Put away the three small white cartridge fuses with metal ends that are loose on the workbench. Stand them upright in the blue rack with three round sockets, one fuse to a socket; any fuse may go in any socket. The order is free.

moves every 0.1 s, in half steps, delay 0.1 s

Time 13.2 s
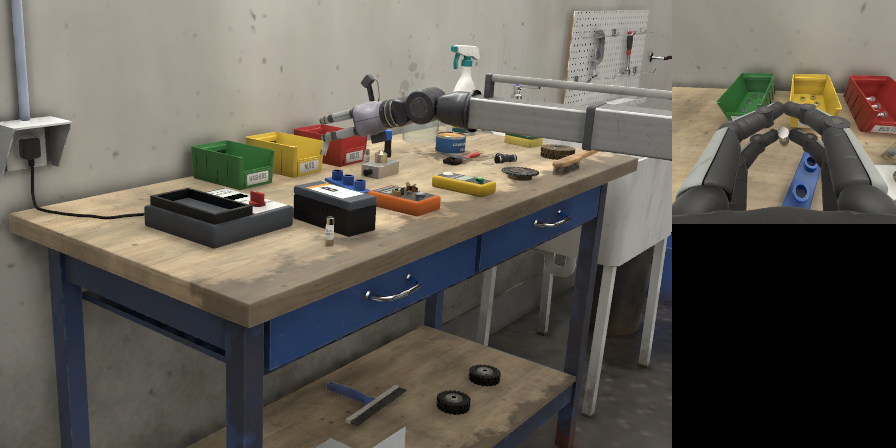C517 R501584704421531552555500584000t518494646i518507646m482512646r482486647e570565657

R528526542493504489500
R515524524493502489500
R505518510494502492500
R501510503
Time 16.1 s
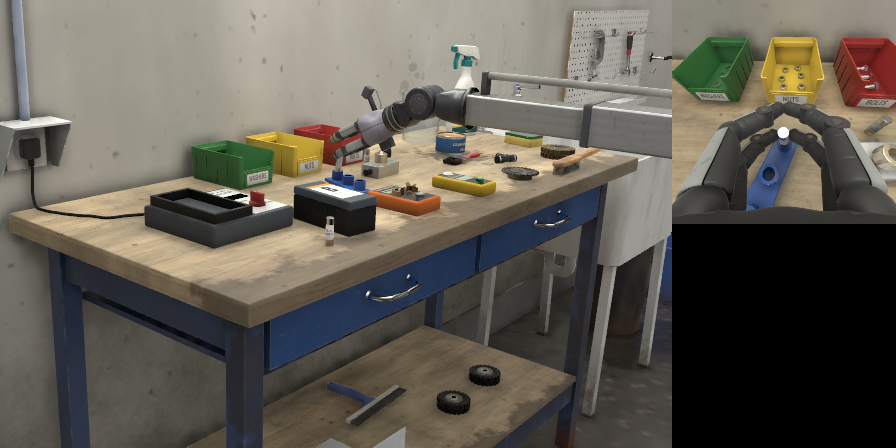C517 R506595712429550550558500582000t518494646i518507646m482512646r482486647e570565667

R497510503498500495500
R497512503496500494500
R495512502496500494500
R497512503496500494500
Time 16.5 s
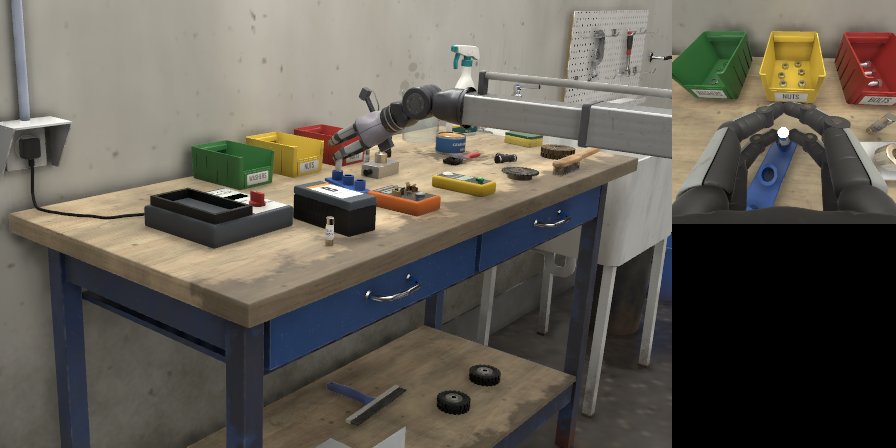C517 R506597713430553549558500582000t518494646i518507646m482512646r482486647e569565668

R497510501498500495500
hold
R498504499
R500502500
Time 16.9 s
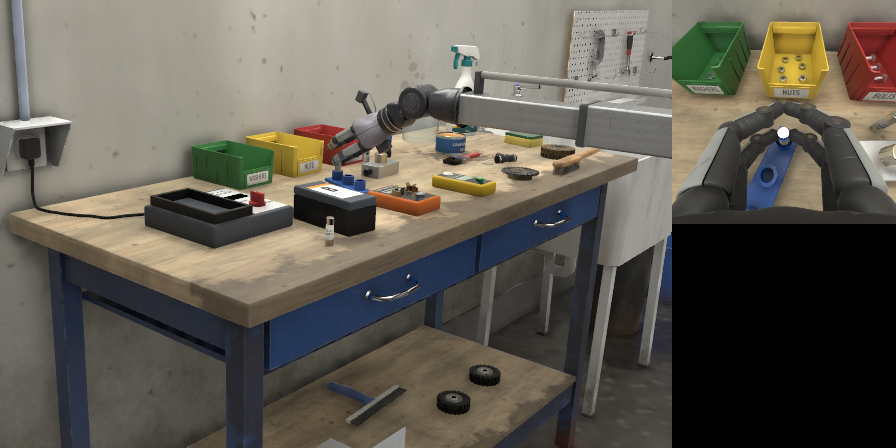C517 R505599713432556548558500582000t518494646i518507646m482512646r482486647e567565669

hold
hold
Ri500497499
Rt500498500i500501500m500498499r500503499
Rt500490500i500509500m500505500r500497499
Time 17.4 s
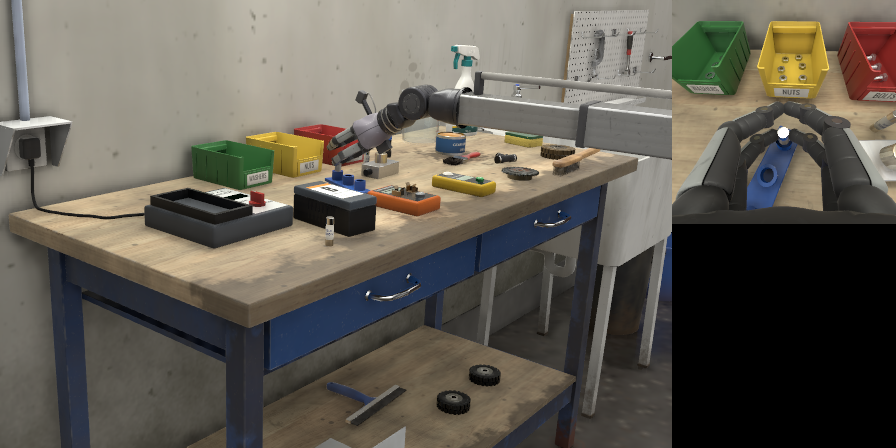C517 R505599713432556548558500582000t518493646i518507646m482512646r482486647e567565669

Rt500486501i500514501m500509501r500493500
Rt500488501i500513501m500509501r500492500
Rm500506500
Rr500498500
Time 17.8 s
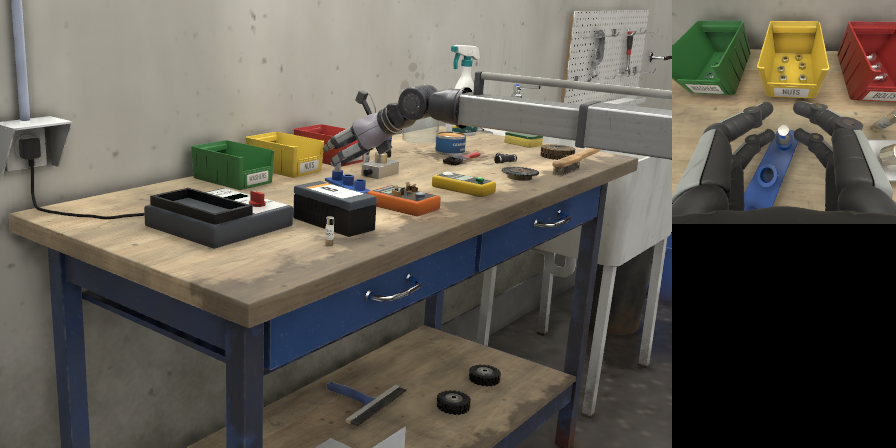C517 R505599713432556548558500582026t518479647i518521647m482521647r482479647e567565669

hold
R500498500
R501492498501500503500
R501482496506500508500
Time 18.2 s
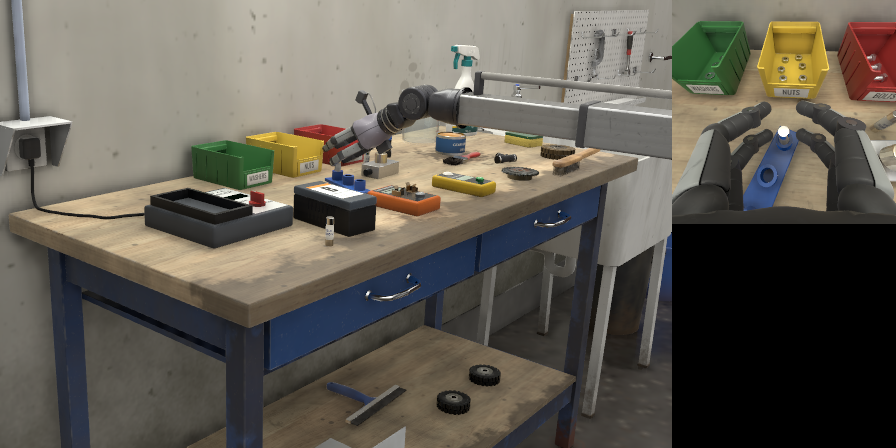C517 R505599713432555548558500582027t518479647i518522647m482522646r482478647e568565669

R503470491508500513500
R503466480511498517500
R501468462512498515500
R499474442509498512500
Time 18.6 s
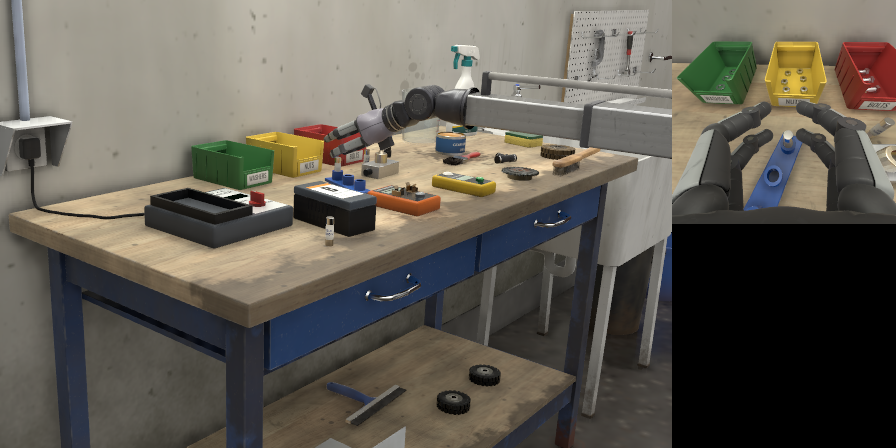C517 R506592709427545551557500582027t518479647i518522647m482522646r482478647e571565663

R498486423
R499494406501496503500
R497498395
R498500391500496500500
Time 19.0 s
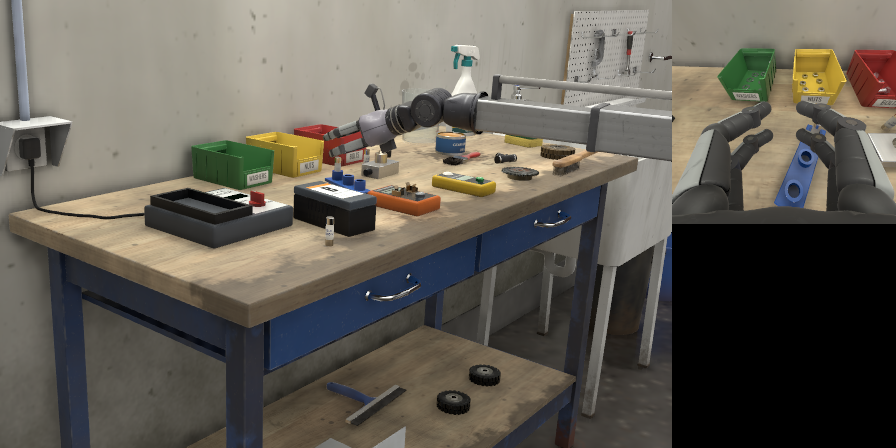C517 R505590691424542550555500583027t518479647i518522647m482522646r482478647e573565647

R496500386500494500500
R495500388500494500500
R497500390500494500500
R497502390500494500500
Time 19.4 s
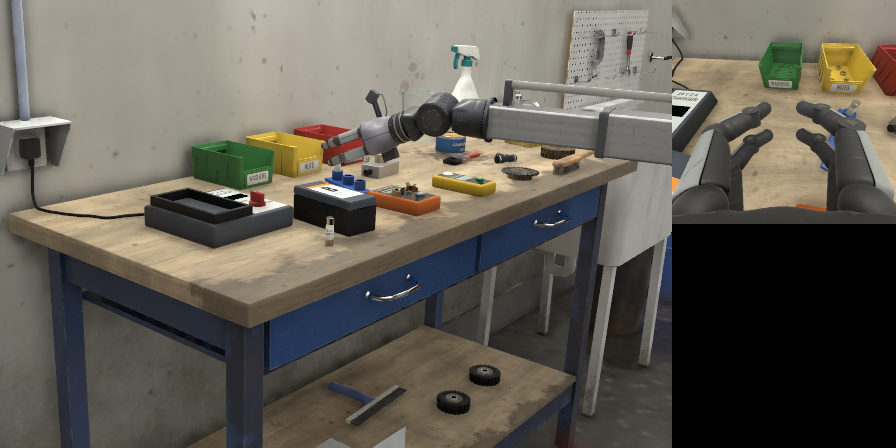C517 R504590670423542548553500585027t518479647i518522647m482522646r482478647e574565632

R497500389500494500500
R495500388500494500500
R497500390500494500500
R495502388500492500500
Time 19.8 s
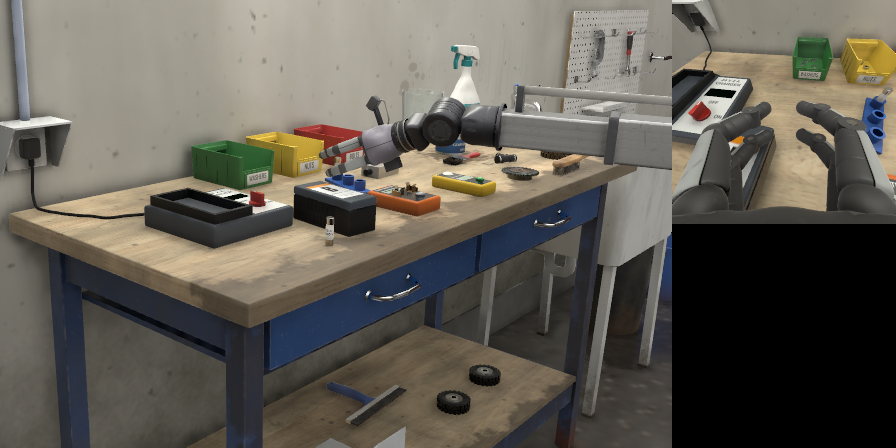C517 R503590647421542545549500587027t518479647i518522647m482522646r482478647e575565613

R497502390500492500500
R497500389500492500500
R497500389499494502500
R497500390498494499500
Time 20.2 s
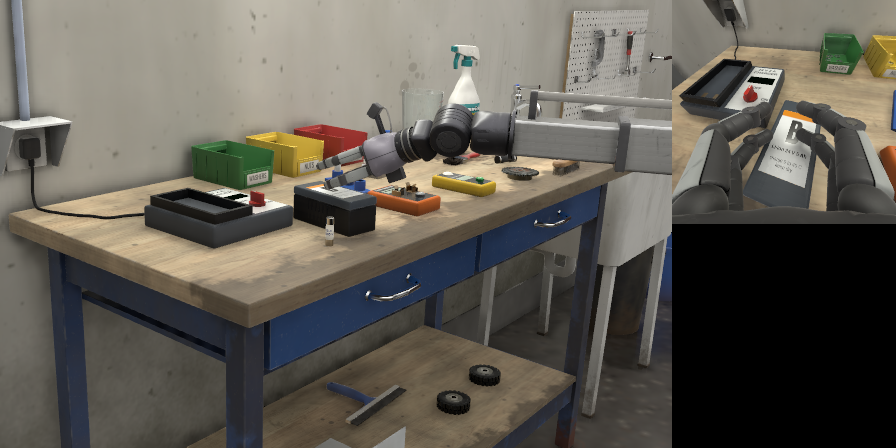C517 R502590621418542540544500590027t518479647i518522647m482522646r482478647e577565590

R496504399498492499500
R496506409499492497500
R496506428499494497500
R497508448499496497500
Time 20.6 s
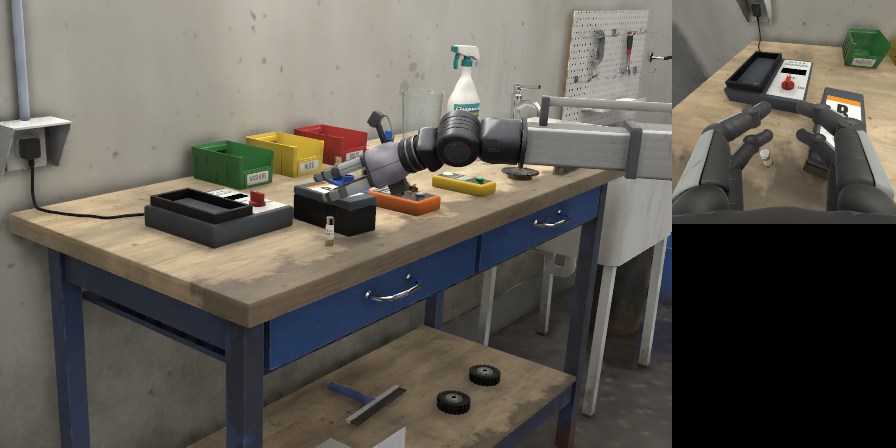C517 R502591603417543537540500591027t518479647i518522647m482522646r482478647e577565578

R497508471497498497500
R499508485
hold
R500502500501500498500
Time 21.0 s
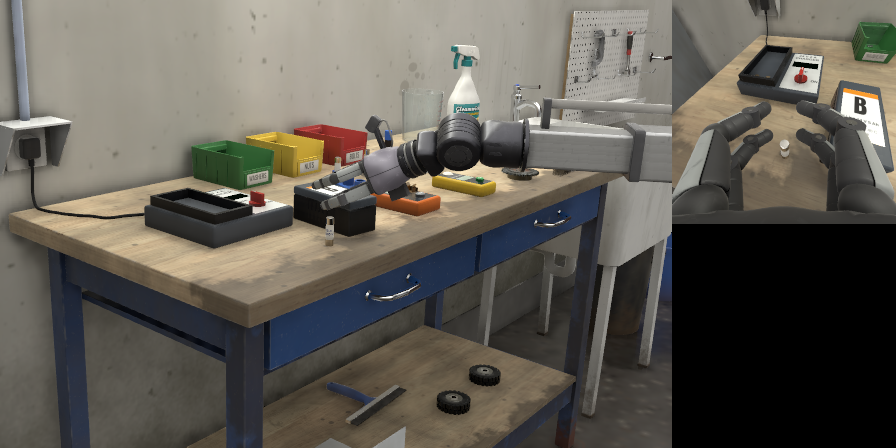C517 R501592598418545535539500592027t518479647i518522647m482522646r482478647e577565573

hold
hold
hold
R500504500499500497500t500502499i500498499m500499499r500502499
R500510500496500494500t500506498i500492498m500493498r500507498
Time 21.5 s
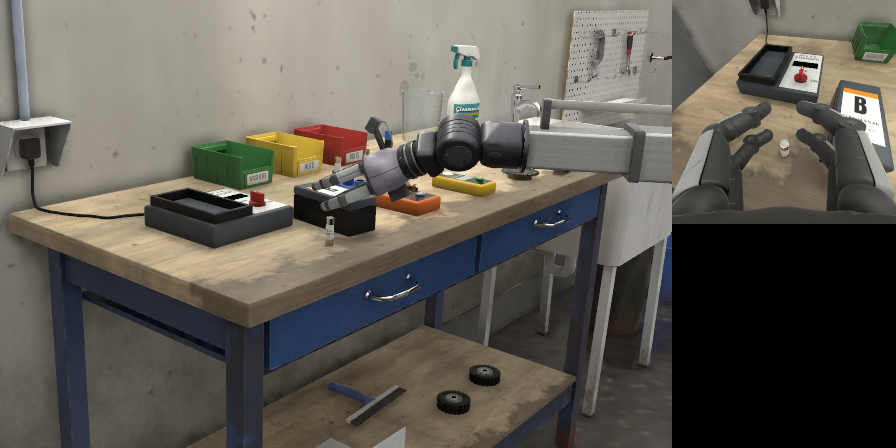C517 R501593598418545535539500592027t518479647i518521647m482522646r482479646e576565573

R497518501495500490500t500502500i500498500m500498500r500502500
R497524503495500485500t500502500i500497500m500498500r500502500
R497526503495500485500t500498501i500502501m500501501r500499501
R497526501495500485500r500499501
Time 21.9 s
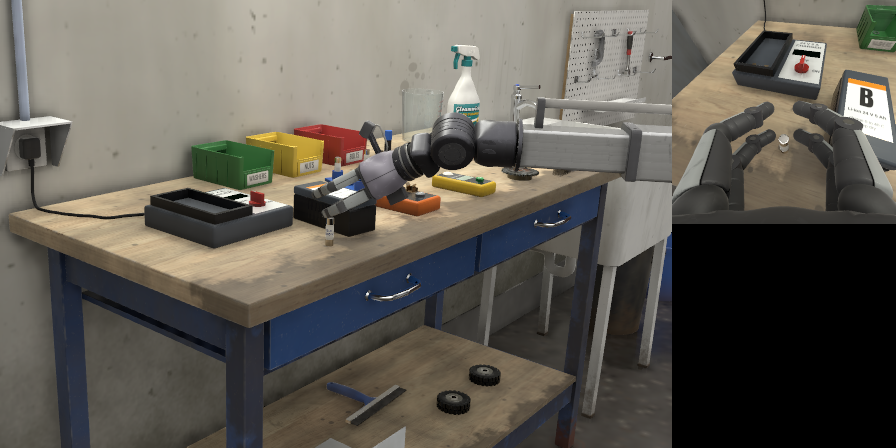C517 R501597598422552534540500592020t518482646i518518646m482519646r482482646e574565574

R498524499494500487500
R498518499494500492500
R500510500498500495500
hold
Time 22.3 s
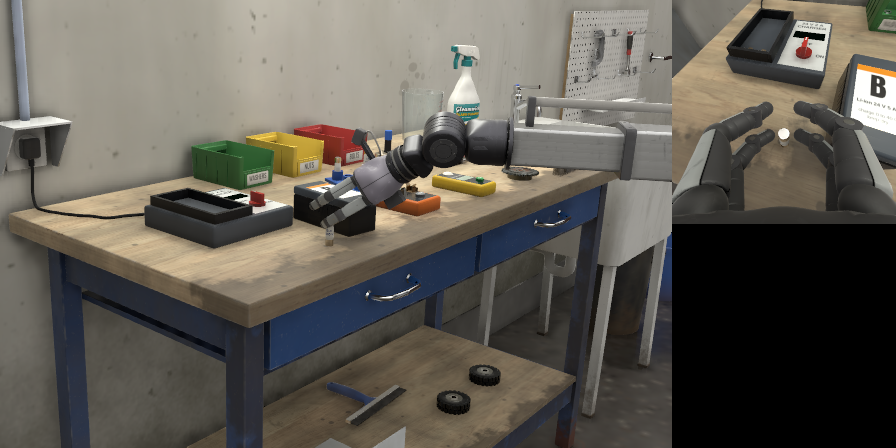C517 R501601598426559532539500592022t518481647i518519647m482519646r482481647e571564575

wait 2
Rt500505500i500495500m500496500r500506500
hold
Rt500505500i500495500m500496500r500506500
Rt500505500i500495500m500496501r500506500
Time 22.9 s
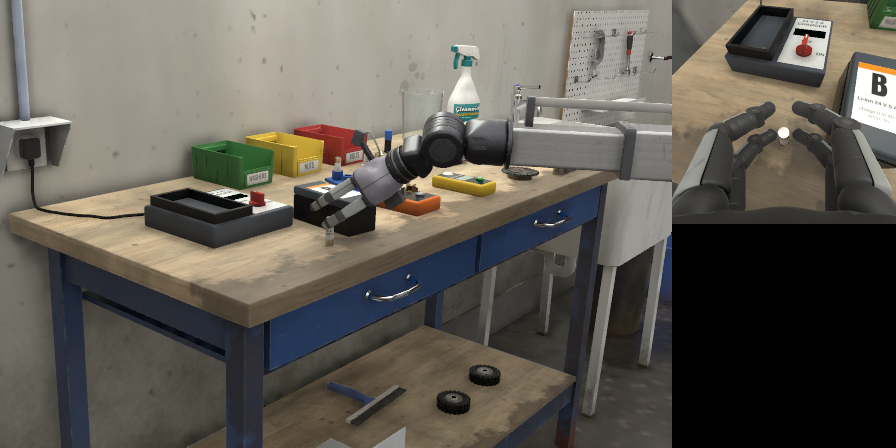C517 R501601598426560532540500592016t518484647i518516647m482517646r482484647e571564575

Rt500505500i500495500m500496500r500506500
Rt500505500i500494500m500499500r500501500
Rt500505500i500494500m500500499
Rt500505500i500494500r500500499
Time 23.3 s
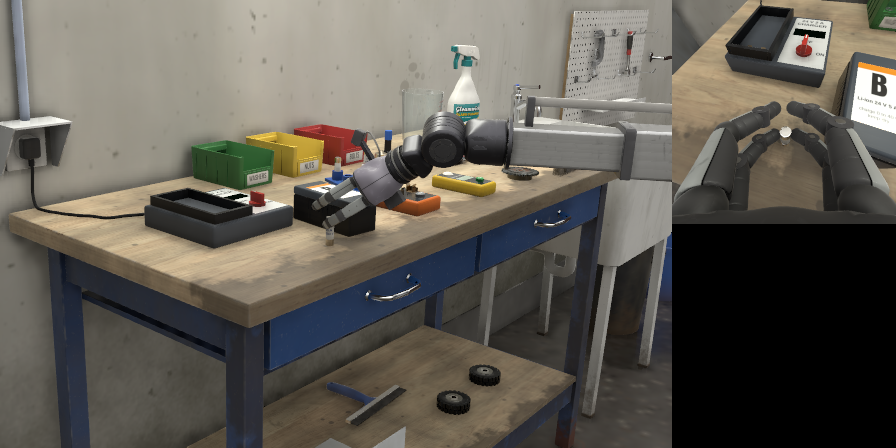C517 R501601598426560532540500592002t518491647i518509647m482515647r482487648e571564575

R500496500501500503500t500502499i500497499m500495499r500507498
R502488501504500508500t500504497i500493496m500489497r500512496
R504474501505500515500m500490497r500511496
R504460501509500522500t500502499i500497498m500493498r500507498
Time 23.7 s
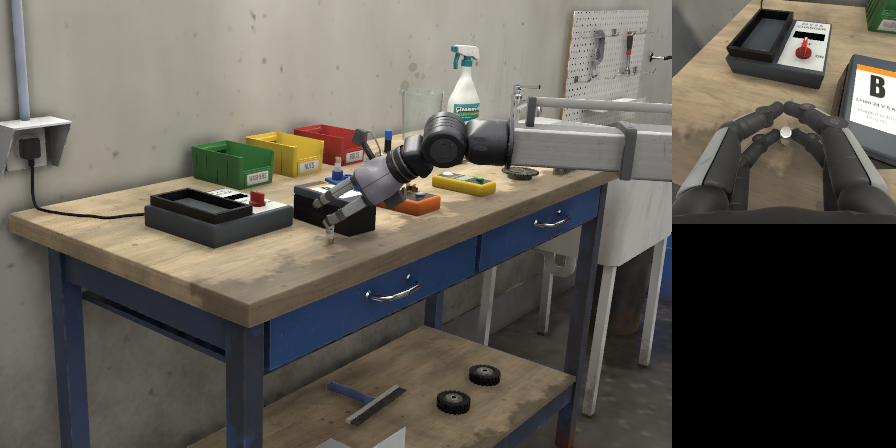C517 R501600598425557533540500592000t518493646i518506646m482515647r482489647e573564575

R506450506512500526500
R509444516513500528500
R511444536511502529500r500507497
R510448555510504527500
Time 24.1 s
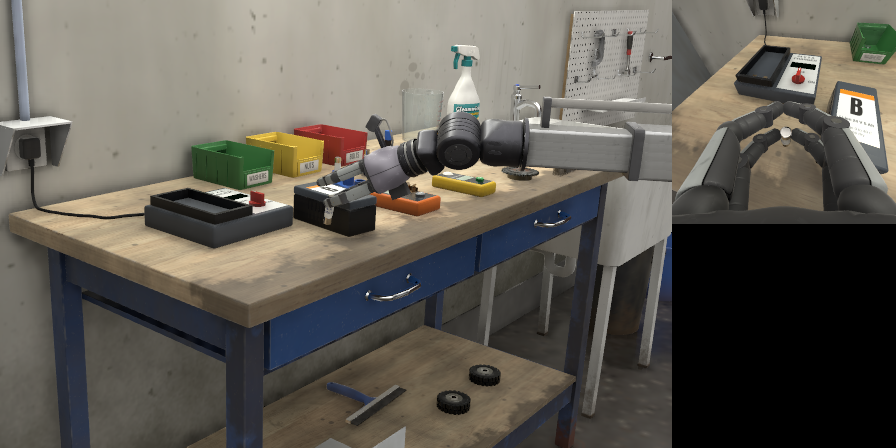C517 R502589601416540536540500592000t518493646i518506646m482515647r482489647e579564575

R511458576510506520500
R512470591508506513500
R512484602504506508500
R512492608502506505500
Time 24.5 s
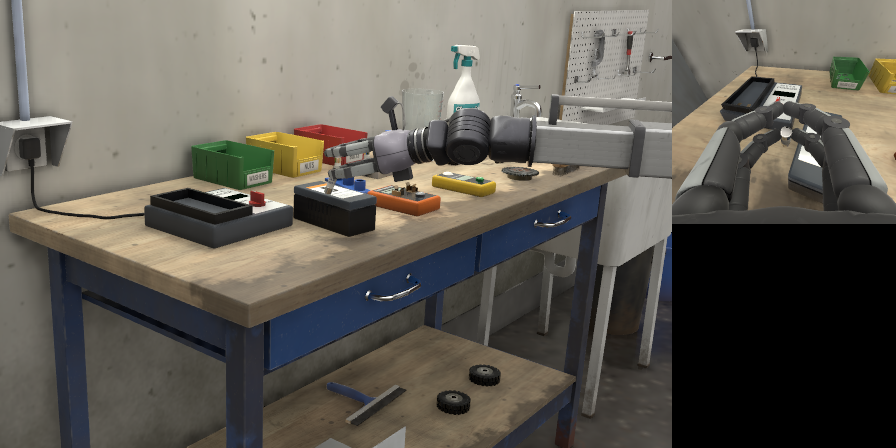C517 R504581617413527541543500590000t518493646i518506646m482515647r482489647e582564588

R512498610501506503500
R511500606500508500500
R510500608500508500500
R510500608500506500500
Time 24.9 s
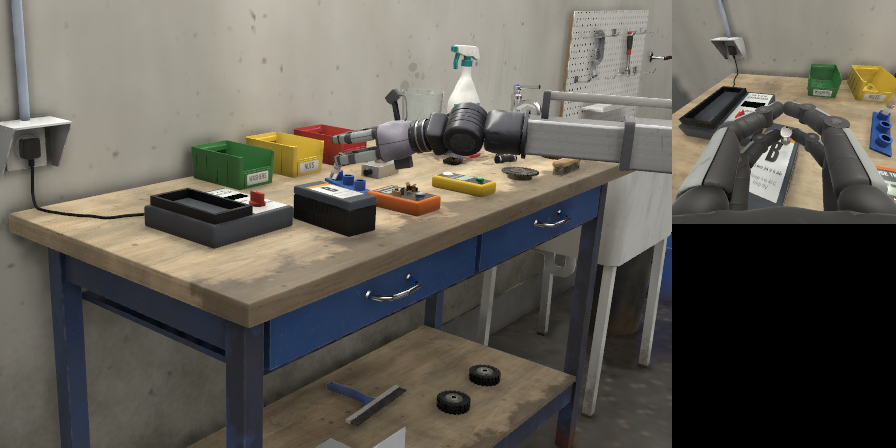C517 R507580639415526545547500588000t518493646i518506646m482515647r482489647e583564605

R512500608500506500500
R512500608500506500500
R512500604500506500500
R512500610500506500500
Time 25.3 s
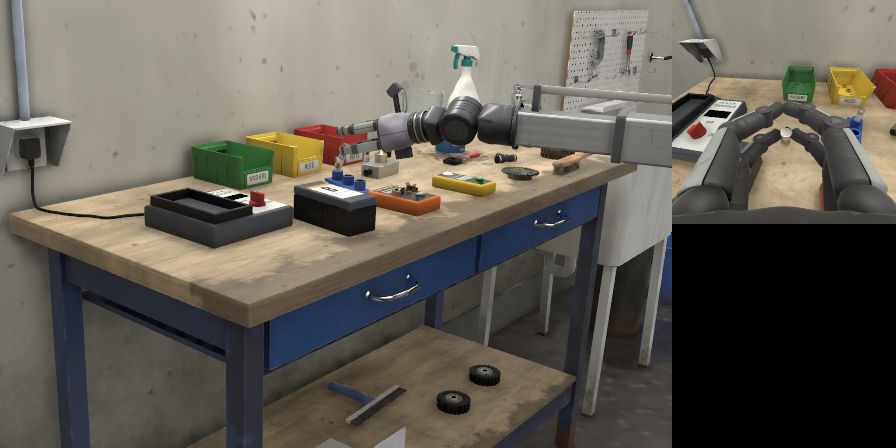C517 R510580662417526549551500586000t518493646i518506646m482515647r482489647e584564624

R510500608502506501500
R511500606502506501500
R511506601499504497500
R509516593496504494500
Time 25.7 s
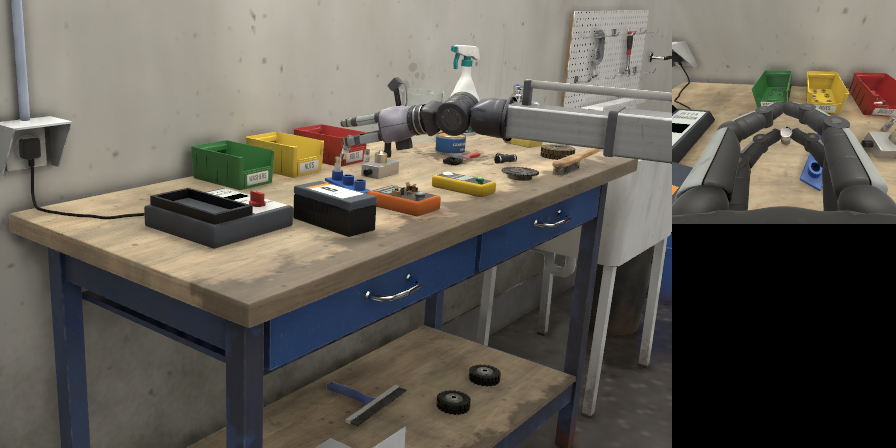C517 R512580684419526552554500584000t518493646i518506646m482515647r482489647e584564642

R507526577493504489500
R503534558490504486500
R501534539490502486500
R500528519492500487500
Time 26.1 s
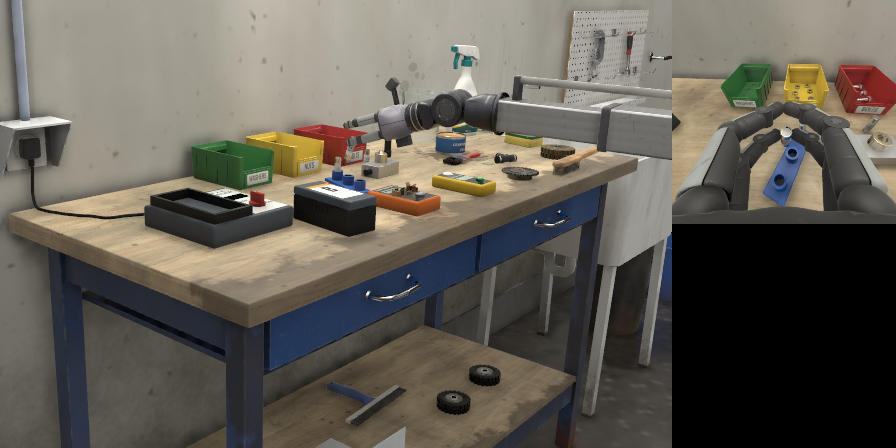C517 R513586699422536552556500583000t518493646i518506646m482515647r482489647e582564654

R499520508
hold
hold
hold
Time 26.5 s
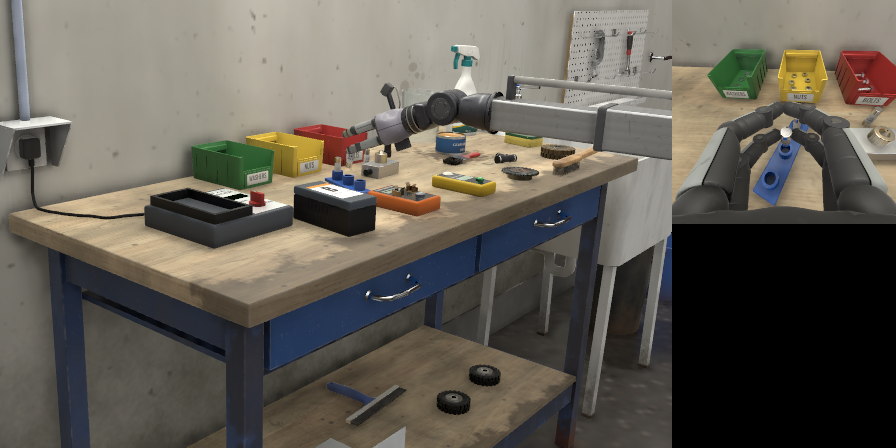C517 R513590701424540551555500583000t518493646i518506646m482515647r482489647e581565655

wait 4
R500504500499500497500
R498508499498500495500
R496512501496500494500
R495514502494500494500
